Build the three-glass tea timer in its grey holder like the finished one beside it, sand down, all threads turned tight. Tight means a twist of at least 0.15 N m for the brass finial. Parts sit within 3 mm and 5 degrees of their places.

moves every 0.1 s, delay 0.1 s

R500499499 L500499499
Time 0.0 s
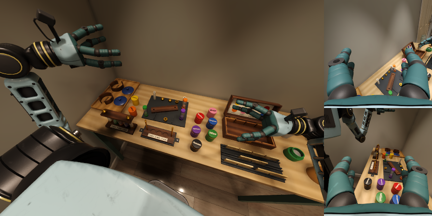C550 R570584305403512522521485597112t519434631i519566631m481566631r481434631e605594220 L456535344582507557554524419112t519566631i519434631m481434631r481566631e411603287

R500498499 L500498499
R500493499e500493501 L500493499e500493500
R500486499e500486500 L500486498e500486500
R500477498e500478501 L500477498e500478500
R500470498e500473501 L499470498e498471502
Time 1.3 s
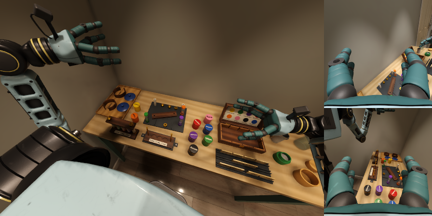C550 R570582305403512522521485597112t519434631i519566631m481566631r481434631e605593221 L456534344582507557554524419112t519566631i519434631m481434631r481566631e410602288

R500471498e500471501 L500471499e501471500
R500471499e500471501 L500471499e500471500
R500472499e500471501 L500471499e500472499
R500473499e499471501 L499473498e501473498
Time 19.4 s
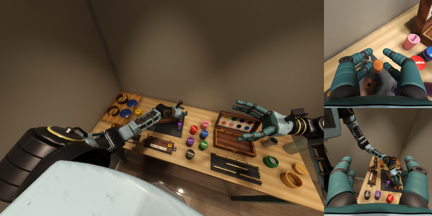C550 R570584305403512522521485597112t519434631i519566631m481566631r481434631e604594220 L536659370567562542553500415020t519518631i519481631m481481631r481520631e444611296

Lt500495498i500509497m500509497r500492497
L499493499t500491496i500514494m500515494r500486494
L498482499500499500500t500492497i500513495m500515494r500485495
L494471495500497500500i500508497e490500498
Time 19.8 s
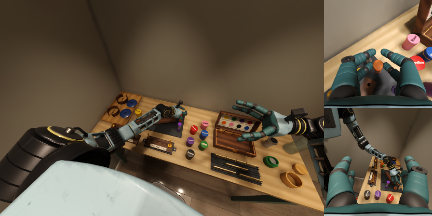C550 R570584305403512522521485597112t519434631i519566631m481566631r481434631e604594220 L536658370567562542553500415004t519511628i519491628m481483631r481518630e444611296

L488465489500495500500t500507503i500490504m500500501r500498501
L478467479500492500500
L466475468500489499500
L455486459500487499500m500502500r500497500
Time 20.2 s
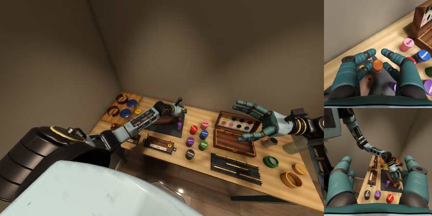C550 R569584305403512522521485597112t519434631i519566631m481566631r481434631e604594220 L532648367564562545557500418013t519515630i519486630m481481632r481519631e440612293

L448495453500486499500r500497500
L445502450500487500500m500504499r500496499
L444506448500487500500r500496499
L446509447500487500500m500505498
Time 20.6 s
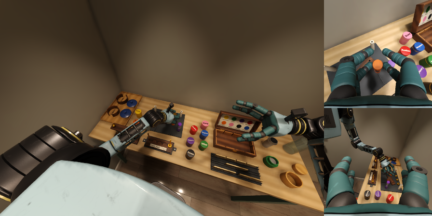C550 R570584305403512522520485597112t519434631i519566631m481566631r481434631e604594220 L517646353558562553568500427017t519517631i519483631m481481632r481518632e428615277

L449512445500487500500r500496499e473487425
L455513445501489501500m500506498e478482427
L463515447501492501500e482479435
L471515452r500495498
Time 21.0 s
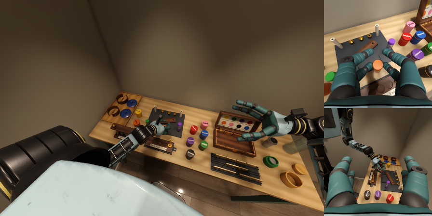C550 R570584305403512522520485597112t519434631i519566631m481566631r481434631e604594220 L502650337551562560577500436017t519517631i519483631m481481631r481518632e419612255

L479514460m500506498
L487511470r500494498
Lm500507498
hold
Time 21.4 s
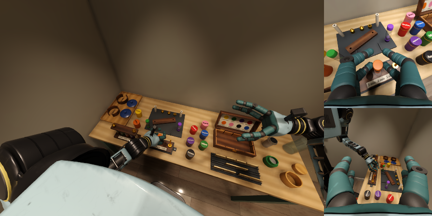C550 R570584305403512522521485597112t519434631i519566631m481566631r481434631e605594221 L496654326549562562578500438017t519517631i519483631m481481631r481518632e415606240

L498501496
Lm500507498r500493498
Lm500508498
L499500499
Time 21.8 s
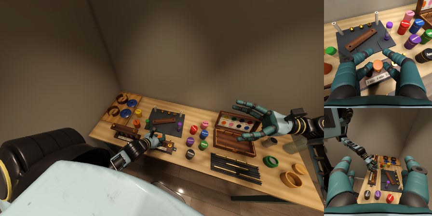C550 R570584305403512522521485597112t519434631i519566631m481566631r481434631e604594221 L495655324549562562578500438017t519517631i519483631m481482631r481518632e415605238

hold
L499501500500500499500m500508498r500492498
L499503500501500498500
L498504500502500497500r500492497
L498505500m500509497
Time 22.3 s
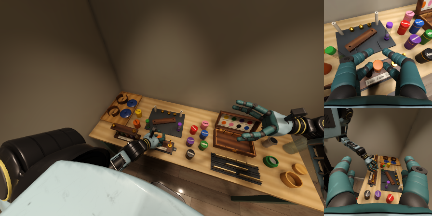C550 R570584305403512522521485597112t519434631i519566631m481566631r481434631e604594221 L495655324549561562578500438017t519517631i519483631m481482632r481518632e415605238

L499505500r500491497
L499506500
L499506500
L499505499m500510497r500491497
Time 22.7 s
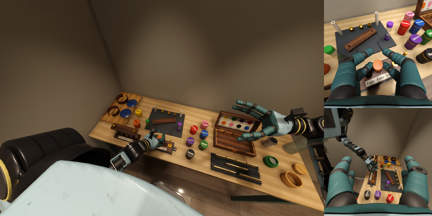C550 R570584305403512522521485597112t519434631i519566631m481566631r481434631e604594221 L495657325550559563578499438017t519517631i519483631m481482631r481518631e415605238

L499505499
Lr500490497
hold
Lm500510497
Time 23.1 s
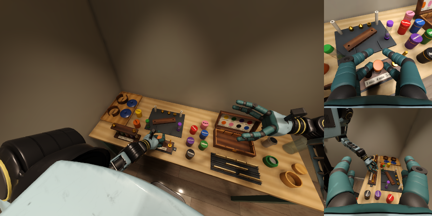C550 R570584305403512522521485597112t519434631i519566631m481566631r481434631e604594221 L495658325550559563578499438017t519517631i519483631m481482631r481519631e415605238

hold
Lr500489496
hold
L499499500r500488496
L500494501499500501500m500511496
L500490500498500502500
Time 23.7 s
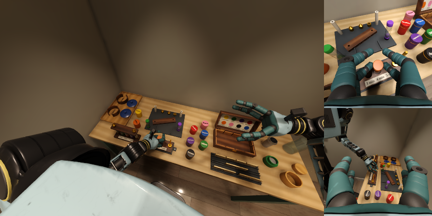C550 R570584305403512522521485597112t519434631i519566631m481566631r481434631e604594221 L495657325550559563578499438017t519517631i519483631m481482631r481518631e415605238

L500487499
L499489497499500502500r500487496
L499493497
Lm500512496
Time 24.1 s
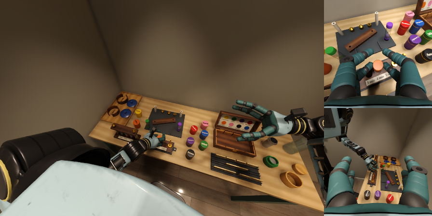C550 R570584305403512522521485597112t519434631i519566631m481566631r481434631e604594220 L495654324549562562578500438017t519517631i519483631m481482631r481518631e415605238

hold
Lr500487496
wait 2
L500504501m500513495r500486496
L500508502
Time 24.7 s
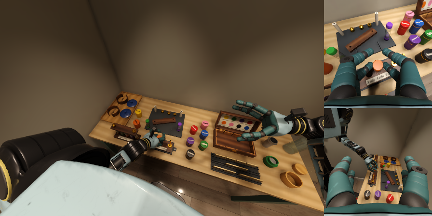C550 R570584305403512522521485597112t519434631i519566631m481566631r481434631e604594220 L495654324549562562578500438017t519517631i519483631m481482631r481518631e415605237

L500510502
L500509501
L500507500m500514495r500486495
L499506499
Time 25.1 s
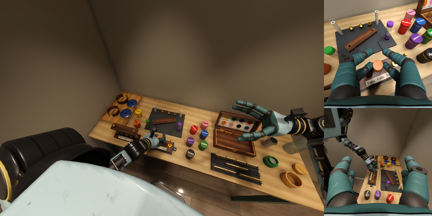C550 R570584305403512522521485597112t519434631i519566631m481566631r481434631e604594220 L496656325549562562578500438017t519517631i519483631m481482631r481518632e416606238

L499505499
L499505499r500485494
L499505500
Lm500515494
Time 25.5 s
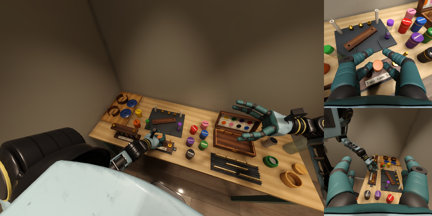C550 R570584305403512522521485597112t519434631i519566631m481566631r481434631e605594221 L496658325549562562578501438017t519517631i519483631m481482631r481518632e416606239

hold
Lm500516494
hold
Lm500516495
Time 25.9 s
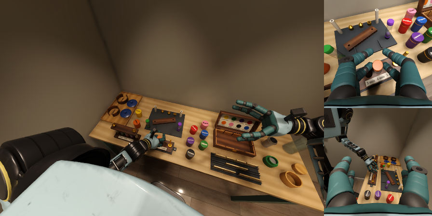C550 R570584305403512522521485597112t519434631i519566631m481566631r481434631e605594221 L496658325549562562578501438017t519517631i519483631m481481631r481517631e416606239

L500503500m500517495
L500497500
L500490500e495498502
L499486499m500518494
L499484498
L498488496
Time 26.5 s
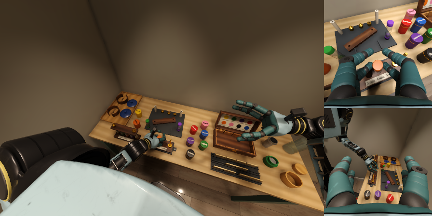C550 R570584305403512522521485597112t519434631i519566631m481566631r481434631e604594221 L496656325548562562579500438017t519517631i519483631m481482632r481518631e415606239

hold
hold
Lm500518493r500484494
hold
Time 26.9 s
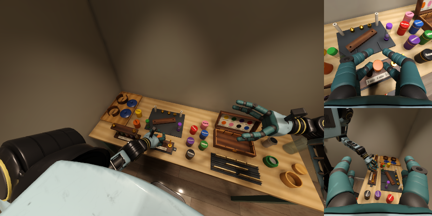C550 R570584305403512522521485597112t519434631i519566631m481566631r481434631e605594221 L495653324549562562578500438017t519517631i519483631m481482632r481518631e414605238

hold
hold
L500506501m500519493
L500512502
